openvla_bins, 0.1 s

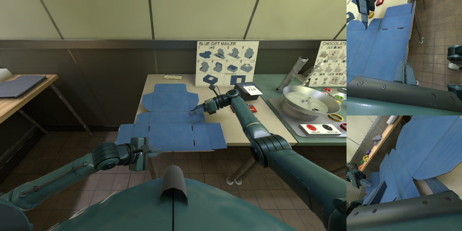R 102 -24 661, -90 31 29, 22 -26 94, 99. L -63 150 514, 61 17 77, 0 98 -22, 3. Base. Head 0 46. Camera 515, 0 -70 -72

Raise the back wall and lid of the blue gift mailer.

128 128 128 128 128 128 230 128 124 130 107 128 128 1 128 128 128 128 128
